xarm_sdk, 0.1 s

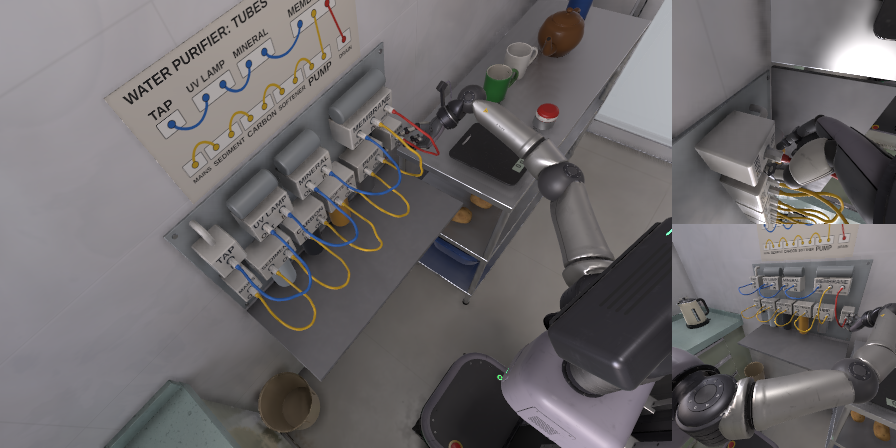R 643 -333 1001, 68 73 1, -9 9 -99, 11, tips 12 22 104, 13 56 106, 6 36 58, -8 35 51. Base. Camera 211 270 1786, 43 -31 -85, -75 -65 -15
arm.set_servo_cartesian([643.4, -332.5, 1000.8, -89.7, 7.1, -42.7])
arm.set_gripper_position(120)
arm.move_thumb(12.1, 22.2, 104.2)
arm.move_index(13.2, 56.1, 105.8)
arm.move_middle(5.7, 36.3, 58.0)
arm.move_ring(-8.4, 35.3, 50.8)
base.move(0.0, 0.0, 0.0)

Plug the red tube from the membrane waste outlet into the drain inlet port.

arm.set_servo_cartesian([633.9, -344.7, 1000.7, -89.7, 7.1, -42.7])
arm.set_gripper_position(374)
arm.move_thumb(12.8, 6.8, 104.0)
arm.move_index(12.6, 71.6, 105.0)
arm.move_middle(5.2, 36.4, 60.7)
arm.move_ring(-8.4, 33.8, 55.4)
